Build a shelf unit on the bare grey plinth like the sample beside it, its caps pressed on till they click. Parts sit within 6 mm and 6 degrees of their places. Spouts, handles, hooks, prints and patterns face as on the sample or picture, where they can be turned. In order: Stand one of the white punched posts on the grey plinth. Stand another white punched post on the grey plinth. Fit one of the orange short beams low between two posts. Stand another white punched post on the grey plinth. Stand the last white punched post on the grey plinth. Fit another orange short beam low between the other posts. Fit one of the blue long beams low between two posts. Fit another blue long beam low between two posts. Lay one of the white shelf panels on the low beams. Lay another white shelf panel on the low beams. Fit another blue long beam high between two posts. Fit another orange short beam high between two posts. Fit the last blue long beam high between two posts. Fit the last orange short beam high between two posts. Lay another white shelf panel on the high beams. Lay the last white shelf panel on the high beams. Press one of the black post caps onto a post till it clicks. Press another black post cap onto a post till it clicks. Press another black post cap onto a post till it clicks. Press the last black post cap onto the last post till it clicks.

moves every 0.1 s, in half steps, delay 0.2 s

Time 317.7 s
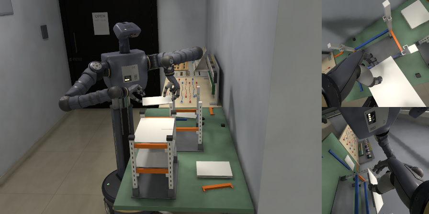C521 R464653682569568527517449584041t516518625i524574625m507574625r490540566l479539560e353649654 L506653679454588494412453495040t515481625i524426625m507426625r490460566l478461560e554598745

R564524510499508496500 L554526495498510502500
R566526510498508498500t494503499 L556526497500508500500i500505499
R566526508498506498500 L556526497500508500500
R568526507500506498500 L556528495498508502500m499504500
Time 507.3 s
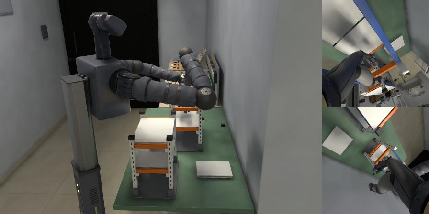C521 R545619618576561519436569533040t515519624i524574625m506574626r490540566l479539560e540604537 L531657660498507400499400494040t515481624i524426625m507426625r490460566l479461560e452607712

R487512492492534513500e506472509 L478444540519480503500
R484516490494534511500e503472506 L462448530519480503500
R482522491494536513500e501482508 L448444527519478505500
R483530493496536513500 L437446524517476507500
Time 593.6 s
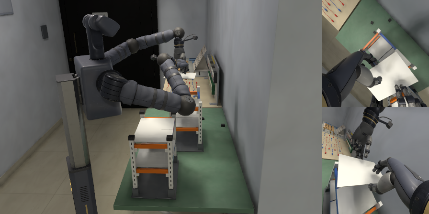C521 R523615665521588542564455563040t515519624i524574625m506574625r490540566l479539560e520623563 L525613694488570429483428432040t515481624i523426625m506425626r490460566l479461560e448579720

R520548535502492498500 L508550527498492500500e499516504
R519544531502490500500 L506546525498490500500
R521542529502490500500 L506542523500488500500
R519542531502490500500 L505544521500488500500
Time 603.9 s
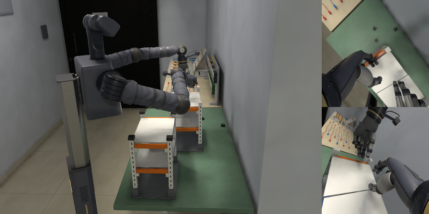C521 R537640684521593531554462575040t515519625i524574625m506574625r490540566l479539560e518625570 L534639714501569428486429431040t515481624i524426625m506426625r490460566l479461560e448590721

R508478401494504503500 L437452474517508493500
R510484401494504503500 L441458475515508494500e441470526
R512490401493504505500 L454468479512506496500
R514492400493504507500 L471480486508506497500
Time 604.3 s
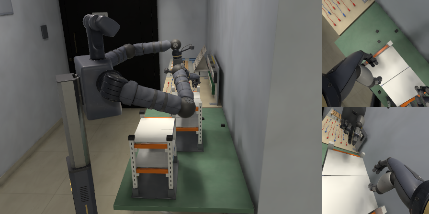C521 R539634663520594528558465574040t515519625i524574625m506574625r490540566l479539560e521623552 L523629709502577436480438424040t515481624i524426625m506426625r490460566l479461560e435584728

R513492403493504507500 L487488492506504499500
R509488403491504506500 L495494495
R505486406491504506500e493474420
R501486419493502505500
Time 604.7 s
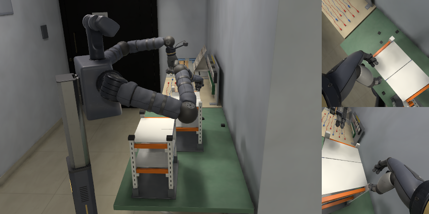C521 R541632642517596523561471574040t515519625i524574625m506574625r490540566l479539560e521621535 L518625707501581441476443421040t515481624i524426625m506426625r490460566l479461560e431582729

R500486435495502505500
R499492458
R498496474496500503500
hold
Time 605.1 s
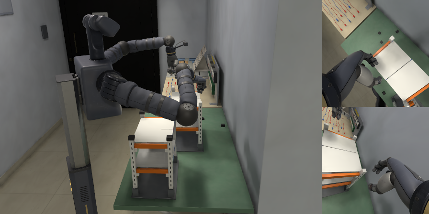C521 R541629625514597519564477574040t515519625i524574625m506574625r490540566l479539560e519617522 L517625707501581441476443421040t515481624i524426625m506426625r490460566l479461560e431582729

R500500498
hold
hold
hold
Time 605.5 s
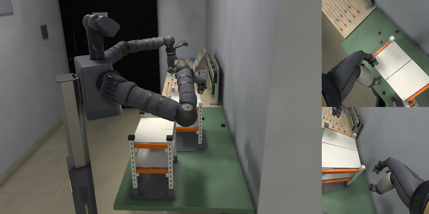C521 R541629623513598517564478574040t515519625i524574625m506574625r490540566l479539560e518617521 L517625707501581441476443421040t515481624i524426625m506426625r490460566l479461560e431582729

B500500497
B500500492
L500500500 B500500486
B500500480
R501500496 L502500498 B500500474
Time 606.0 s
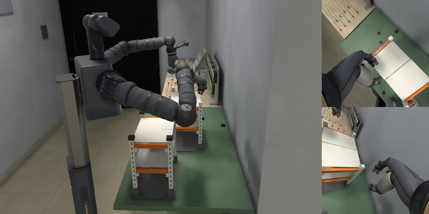C521 R542629620514598517565478573040t515519625i524574625m506574625r490540566l479539560e517617519 L520625705500581441475443422040t515481624i524426625m506426625r490460566l479461560e434582729

B500500468
B500500463
B500500459
L500498498 B500500454
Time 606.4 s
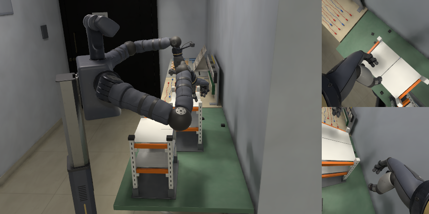C521 R544629607515598516572478566040t515519625i524574625m506574625r490540566l479539560e509617508 L529625694494581441468443425040t515481624i524426625m506426625r490460566l479461560e446582726

B500500449
R500500498500502500500 B500500444
L501500496 B500500440
B500500436
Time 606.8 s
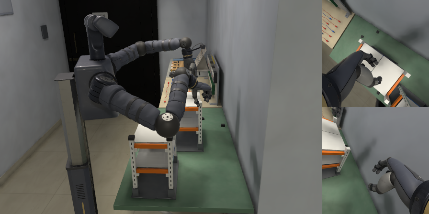C521 R544629583518598513582478552040t515519625i524574625m506574625r490540566l479539560e495617494 L545625671484581443455443431040t515481624i524426625m506426625r490460566l479461560e466582718

L500500498500502498500 B500500432
R498498498 B500500429
R498498498 B500500426
B500500423
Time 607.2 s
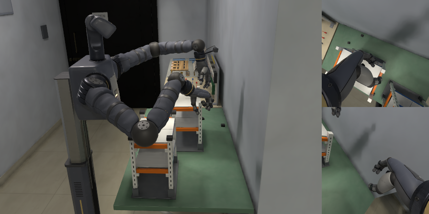C521 R539629559520598509591478536040t515519625i524574625m506574625r490540566l479539560e473617478 L557625644474581447442443441040t515481624i524426625m506426625r490460566l479461560e489582704

B500500420
B500500418
B500500417
B500500416
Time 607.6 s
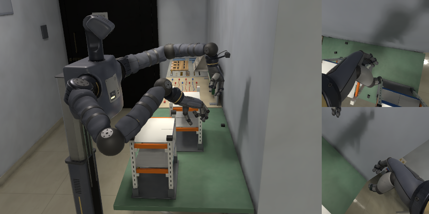C521 R527629528521598504597478514040t515519625i524574625m506574625r490540566l479539560e443617466 L564625607463581454430443457040t515481624i524426625m506426625r490460566l479461560e513582681

B500500415
B500500414
B500500413
B500500413
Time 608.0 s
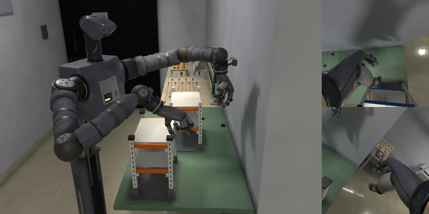C521 R506629500522598499597478489040t515519625i524574625m506574625r490540566l479539560e409617460 L562625567452581465421443476040t515481624i524426625m506426625r490460566l479461560e531582651

B500500414
B500500416
B500500417
B500500419
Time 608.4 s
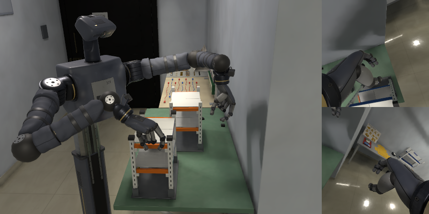C521 R475629475520598493590478462040t515519625i524574625m506574625r490540566l479539560e375617464 L548625523444581481418443499040t515481624i524426625m506426625r490460566l479461560e542582617

B500500421
B500500423
B500500426
B500500430
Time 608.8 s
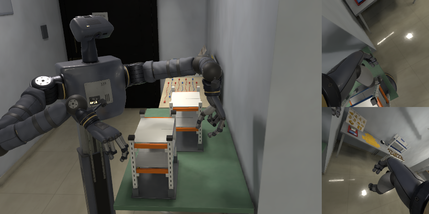C521 R448629463518598488580478444040t515519625i524574625m506574625r490540566l479539560e344617476 L530625495442581493419443517040t515481624i524426625m506426625r490460566l479461560e543582584

B500500434
B500500437
B500500441
B500500446
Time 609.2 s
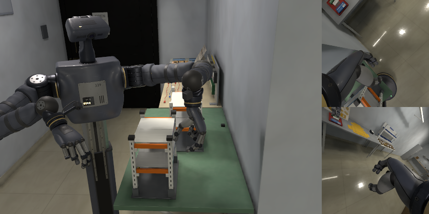C521 R418629457515598485565478427040t515519625i524574625m506574625r490540566l479539560e322617491 L504625470441581506425443534040t515481624i524426625m506426625r490460566l479461560e538582556

B500500451
L502500502 B500500455
R502500502 B500500460
B500500466
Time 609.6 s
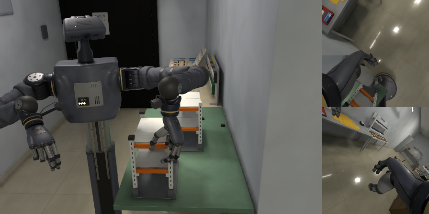C521 R400629457513598483555478419040t515519625i524574625m506574625r490540566l479539560e307617505 L487625459443581514430443544040t515481624i524426625m506426625r490460566l479461560e531582537

R502500500 B500500471
B500500476
L502500502 B500500482
R502498502 L502500502500498500500 B500500488
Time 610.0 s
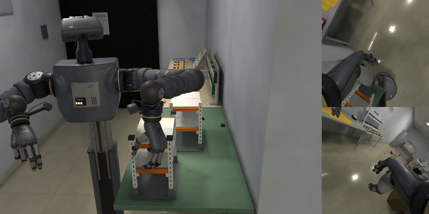C521 R387629458512598482547478415040t515519625i524574625m506574625r490540566l479539560e299617514 L474625452444581519435443550040t515481624i524426625m506426625r490460566l479461560e525582526

R504498501 B500500494
B498500498
B493500500
L502498502 B486500501
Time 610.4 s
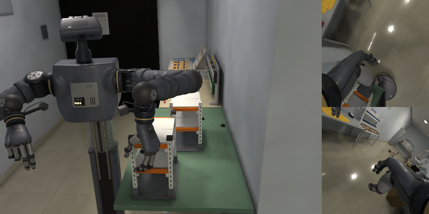C521 R384629459511598481545478414040t515519625i524574625m506574625r490540566l479539560e297617517 L471625450445581520435443551040t515481624i524426625m506426625r490460566l479461560e523582523

B478500501
B470500501
B463500500
R499498506 B456500500
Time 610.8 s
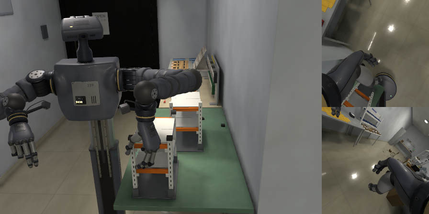C521 R384630467511598482545479414040t515519625i524574625m506574625r490540566l479539560e297617526 L471625459444581520435443551040t515481624i524426625m506426625r490460566l479461560e523582532

B450500500
B445500501
B440500501
B436500501
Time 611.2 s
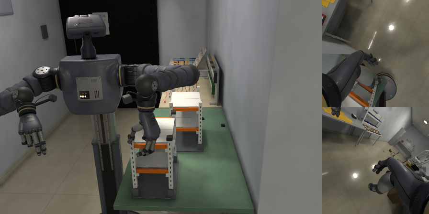C521 R384630488511598481545478414040t515519625i524574625m506574625r490540566l479539560e297617547 L471625480444581520435443551040t515481624i524426625m506426625r490460566l479461560e523582553

B433500500
B431500500
B429500500
R500500500500498500500 B428500501
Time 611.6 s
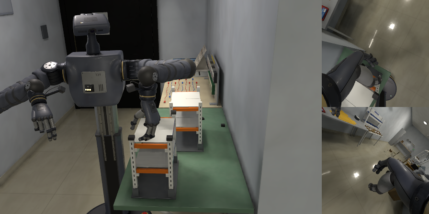C521 R384629518511598481546478414040t515519625i524574625m506574625r490540566l479539560e297617575 L471625510444581520435443551040t515481624i524426625m506426625r490460566l479461560e522582582

B428500501
B429500500
B431500500
B434500500
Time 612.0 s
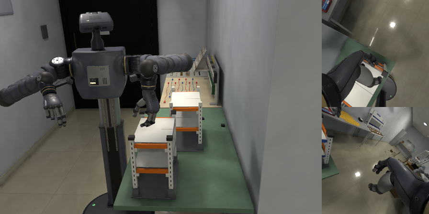C521 R383629549511598481546478414040t515519625i524574625m506574625r490540566l479539560e296617607 L470625541444581519435443551040t515481624i524426625m506426625r490460566l479461560e522582614

R500500498 B438500501
B442500501
B447500500
B452500500
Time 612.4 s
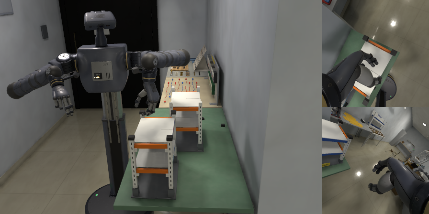C521 R383629579511598481547478414040t515519625i524574625m506574625r490540566l479539560e295617634 L470625572444581519435443551040t515481624i524426625m506426625r490460566l479461560e521582641

B458500500
B465500500
B472500500
B480500500
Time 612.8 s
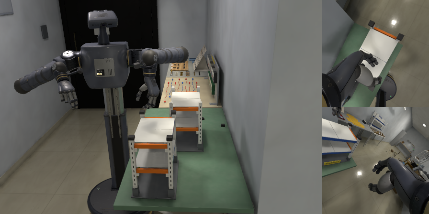C521 R382629595511598481547478414040t515519625i524574625m506574625r490540566l479539560e295617652 L469625588444581519435443551040t515481624i524426625m506426625r490460566l479461560e521582660

B488500500
B495500501
B499500505
B501500513
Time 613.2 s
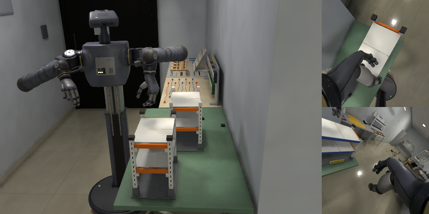C521 R382629601511598481547478414040t515519625i524574625m506574625r490540566l479539560e295617658 L469625594444581519435443551040t515481624i524426625m506426625r490460566l479461560e521582666

B500500524
L503500504 B500500534
R505498503 L505498505500500500500 B500500542
B500500550
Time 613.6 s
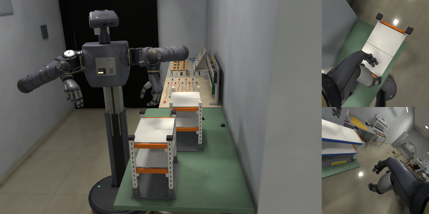C521 R393629599513598482553478418040t515519625i524574625m506574625r490540566l479539560e300617652 L480625599443581515431443545040t515481624i524426625m506426625r490460566l479461560e525582674

R504500499 L502500502 B500500558
B500500564
L502500502 B500500570
B500500574
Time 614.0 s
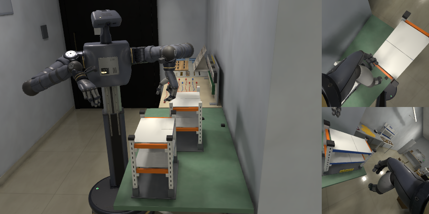C521 R415629599515598485565478427040t515519625i524574625m506574625r490540566l479539560e316617635 L501625612442581506425443534040t515481624i524426625m506426625r490460566l479461560e534582696

B500500578
B500500580
B500500581
B500500581
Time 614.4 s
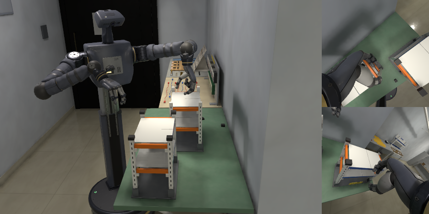C521 R450629607519598489582478447040t515519625i524574625m506574625r490540566l479539560e342617618 L530625642442581491419443513040t515481624i524426625m506426625r490460566l479461560e540582727

B500500580
B500500578
B500500574
B500500569
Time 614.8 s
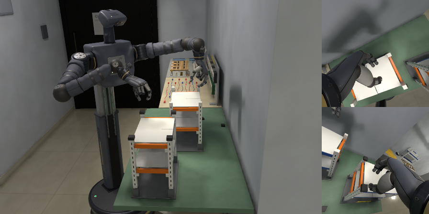C521 R480629622521598494592478468040t515519625i524574625m506574625r490540566l479539560e373617607 L549625675446581477418443494040t515481624i524426625m506426625r490460566l479461560e539582760

B500500562
B500500555
B500500548
R498500498 L497500496 B500500540
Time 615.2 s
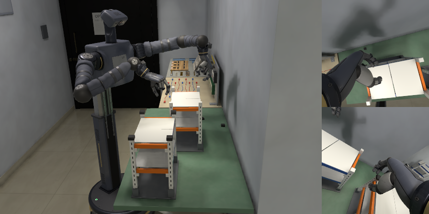C521 R497629636521598497596478483040t515519625i524574625m506574625r490540566l479539560e398617603 L557625700450581468420443480040t515481624i524426625m506426625r490460566l479461560e532582785

R498500498 B500500531
B500500522
B500500512
R497500496 L499498496
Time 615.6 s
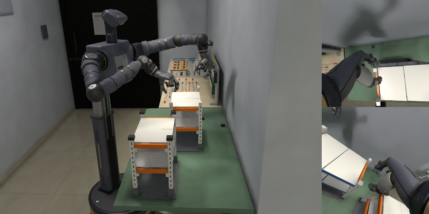C521 R507629646522598499597478493040t515519625i524574625m506574625r490540566l479539560e411617603 L560625715454581464422443472040t515481624i524426625m506426625r490460566l479461560e526582798

hold
hold
hold
hold
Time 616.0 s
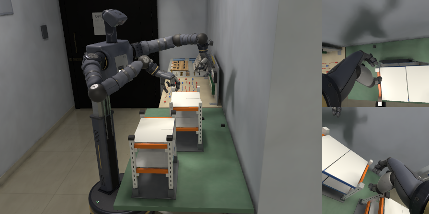C521 R507629646522598500597478494040t515519625i524574625m506574625r490540566l479539560e412617603 L560625716454581463423443472040t515481624i524426625m506426625r490460566l479461560e526582798

hold
L502506502499502496500
L506514501499502494500
L515534504499504492500
